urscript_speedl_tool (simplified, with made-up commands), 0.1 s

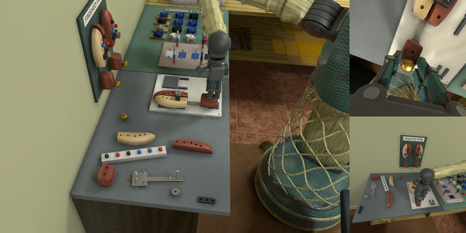R 173 858 994, 1 100 0, -2 0 100, 37. Base. Camera 953, 1 71 70, 100 -2 0

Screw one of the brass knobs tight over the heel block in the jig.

speedl(in_tool([0.000, 0.007, -0.003, -0.01, 0.00, -1.88]), a=5)
rq_move(171)
set_base([0.000, 0.000, 0.00])
